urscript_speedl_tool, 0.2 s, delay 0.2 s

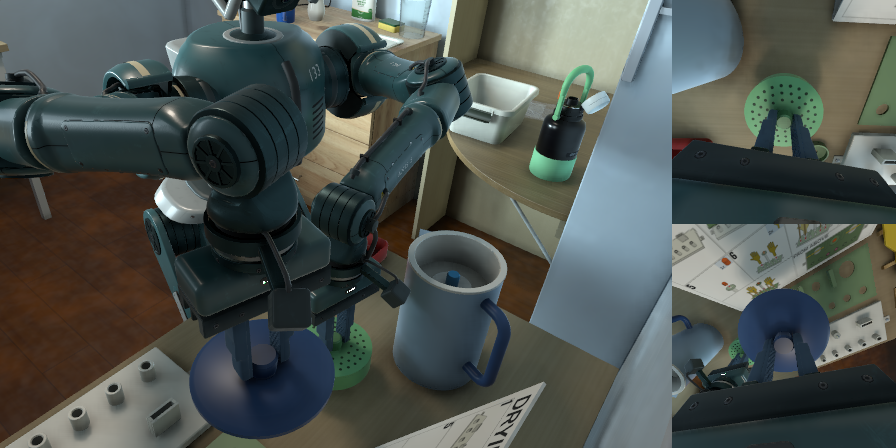R -48 366 314, 1 100 1, -82 1 -58, 26. L 26 554 509, 0 100 0, -77 0 -64, 20. Base. Camera 1387, 3 58 82, 100 -5 0

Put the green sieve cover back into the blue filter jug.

speedl(in_tool([0.000, 0.000, 0.000, 0.00, 0.00, 0.00]), a=5) # right
rq_move(255) # right
speedl(in_tool([0.007, -0.010, -0.231, 0.00, 0.00, 0.00]), a=5) # left
rq_move(255) # left
set_base([0.000, 0.000, 0.00])
